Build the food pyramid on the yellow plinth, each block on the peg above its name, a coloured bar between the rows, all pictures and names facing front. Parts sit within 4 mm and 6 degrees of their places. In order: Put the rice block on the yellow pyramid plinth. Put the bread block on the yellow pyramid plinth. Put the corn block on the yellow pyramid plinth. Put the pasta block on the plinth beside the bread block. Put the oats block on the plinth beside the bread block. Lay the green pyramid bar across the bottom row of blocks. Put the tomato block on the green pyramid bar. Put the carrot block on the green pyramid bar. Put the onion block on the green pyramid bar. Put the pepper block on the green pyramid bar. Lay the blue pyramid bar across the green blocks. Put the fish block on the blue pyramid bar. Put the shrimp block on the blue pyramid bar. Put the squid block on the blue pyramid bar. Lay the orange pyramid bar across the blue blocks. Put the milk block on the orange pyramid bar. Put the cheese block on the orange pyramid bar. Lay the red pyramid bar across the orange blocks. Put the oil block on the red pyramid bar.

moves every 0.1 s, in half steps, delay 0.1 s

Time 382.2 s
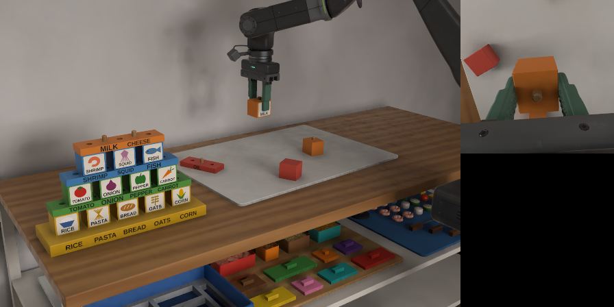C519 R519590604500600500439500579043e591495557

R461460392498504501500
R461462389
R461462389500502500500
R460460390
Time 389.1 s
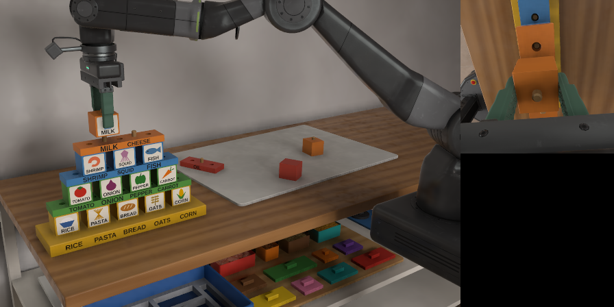C519 R435576510500600499445501584043e528514499

R501504502
R502508499
R503512498
R504512499
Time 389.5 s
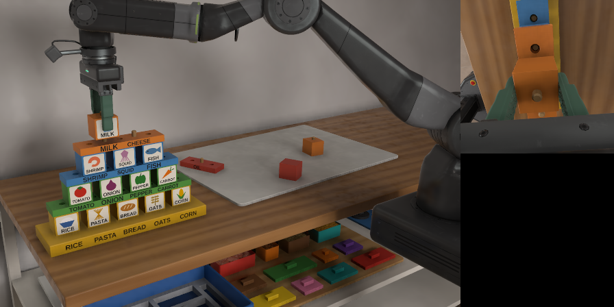C519 R435578510500600499445501584043e527515499

R503510501
R503508501
hold
hold
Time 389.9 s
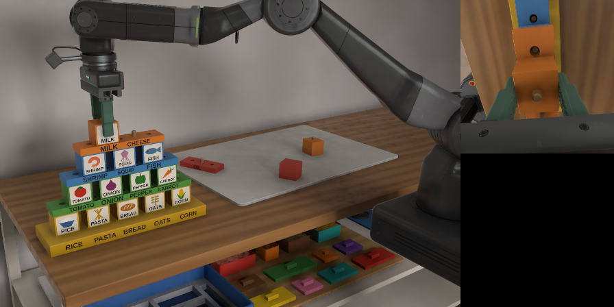C519 R435580510500600499445501584043e527515499

R503500498500498500517
hold
hold
hold
